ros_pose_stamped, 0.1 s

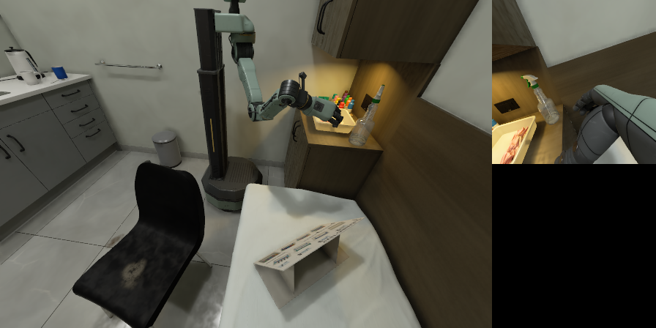R 524 -435 1044, 33 72 -61, 91 -42 -1, 98, tips 20 -2 149, 27 114 150, 5 116 150, -16 116 145. Base. Camera 249 -1276 1375, -8 78 -62, 99 12 3
pose: {position: {x: 0.5239, y: -0.4349, z: 1.0444}, orientation: {x: -0.758, y: -0.481, z: -0.371, w: 0.239}}
gripper: {position: 0.0983}
thumb: {thumb_x: 0.0197, thumb_y: -0.0025, thumb_z: 0.1488}
index: {index_x: 0.0272, index_y: 0.1143, index_z: 0.1504}
middle: {middle_x: 0.0052, middle_y: 0.1156, middle_z: 0.1498}
ring: {ring_x: -0.0162, ring_y: 0.1158, ring_z: 0.1454}
base: {forward: 0.0000, left: 0.0000, turn_left: 0.000}

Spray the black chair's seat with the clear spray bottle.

pose: {position: {x: 0.5635, y: -0.4240, z: 1.0400}, orientation: {x: -0.737, y: -0.464, z: -0.415, w: 0.263}}
gripper: {position: 0.0809}
thumb: {thumb_x: 0.0196, thumb_y: 0.0075, thumb_z: 0.1488}
index: {index_x: 0.0272, index_y: 0.1043, index_z: 0.1504}
middle: {middle_x: 0.0052, middle_y: 0.1046, middle_z: 0.1498}
ring: {ring_x: -0.0162, ring_y: 0.1048, ring_z: 0.1454}
